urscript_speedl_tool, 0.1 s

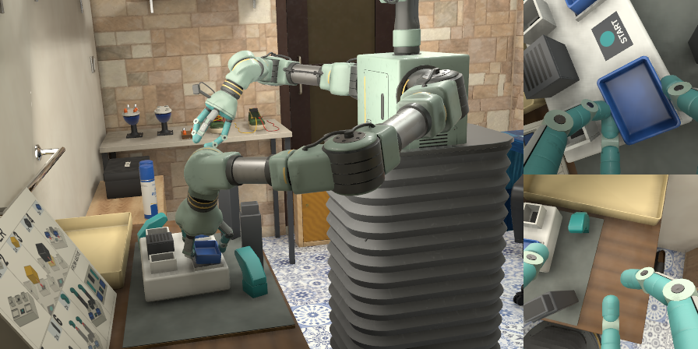R -181 296 1544, -54 81 -23, 4 30 95, 58, tips 0 -73 146, 17 10 146, -16 10 146. L -169 450 1134, -23 84 49, 96 11 26, 34, tips 0 60 146, 6 -4 146, -6 -4 146. Base. Camera 1334, -1 25 97, 100 5 0

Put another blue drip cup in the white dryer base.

speedl(in_tool([0.000, 0.000, 0.000, 0.00, 0.00, 0.00]), a=5) # right
rq_move(149) # right
set_thumb([0.000, 0.000, 0.000]) # right
set_index([0.000, 0.000, 0.000]) # right
set_middle([0.000, 0.000, 0.000]) # right
speedl(in_tool([-0.012, 0.001, -0.004, -0.06, -0.07, -0.03]), a=5) # left
rq_move(220) # left
set_thumb([0.000, 0.000, 0.000]) # left
set_index([0.000, 0.000, 0.000]) # left
set_middle([0.000, 0.000, 0.000]) # left
set_base([0.000, 0.000, 0.00])
